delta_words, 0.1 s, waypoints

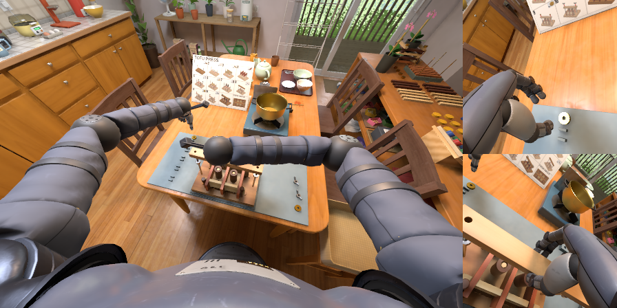R -21 489 334, -2 100 2, 27 -1 96, 30, tips 17 23 124, 24 68 125, 6 68 125, -10 43 56, -22 42 51. L -222 584 628, 0 100 0, 34 0 -94, 38, tips 15 -21 124, 23 -73 125, 6 -73 125, -10 -40 66, -22 -39 59. Base. Camera 701, 0 81 59, 100 0 0

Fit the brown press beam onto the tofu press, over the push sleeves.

R right 2 ccw 1 close 14t501524493i498487496m500491496r500500500l500500500 L right 1 up 1 away 1 cw 1 open 1t500499500i501500500r500500500l500500499
